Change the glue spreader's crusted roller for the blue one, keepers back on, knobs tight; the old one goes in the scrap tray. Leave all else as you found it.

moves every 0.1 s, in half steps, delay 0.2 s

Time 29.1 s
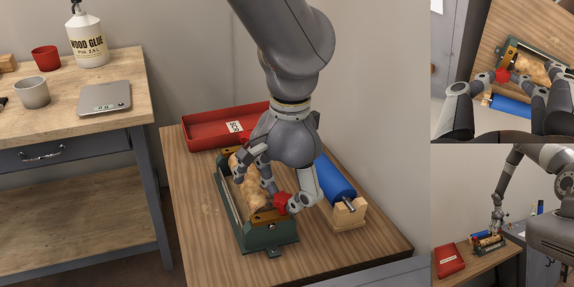C536 R524611359500600500428500569027t500474675i530594676m500524678r470596676e464466336

R497498501500472500500
R497498501500496500500
hold
Rt500519493m500470487
Rt500508498m500487496
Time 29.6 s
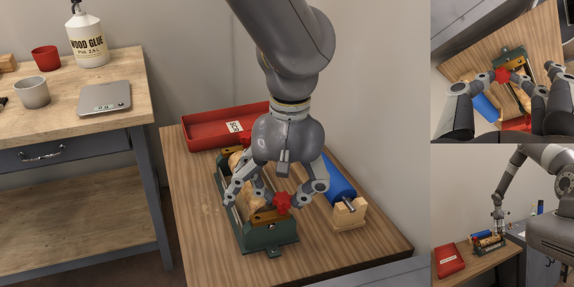C536 R524611359500600500405500530027t500474675i530594676m500524678r470596676e464467332

Rt500499500m500501500
R498498499500502500500t500498500m500502500
R500500500500506500500t500498500m500503500
R500500500500542500500t500497500m500503500
R500500500500588500500t500494500i500513494m500506500r500512493
R500500500500612500500i500517491r500517490e494490547
R500500500500616500500t500497500i500520488r500519489
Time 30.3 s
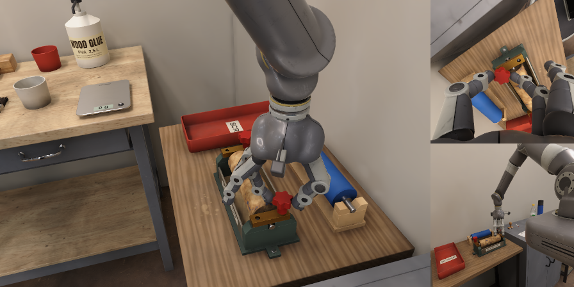C536 R524610359500600500414500551035t500469676i530594676m500528678r470596676e464466335

R500498500500616500500i500516489r500518488
R498498499500616500500i500514490r500512491
R498500499500614500500i500509493
R500500500499614502500i500505496r500504496
R500500500499616502500i500502498
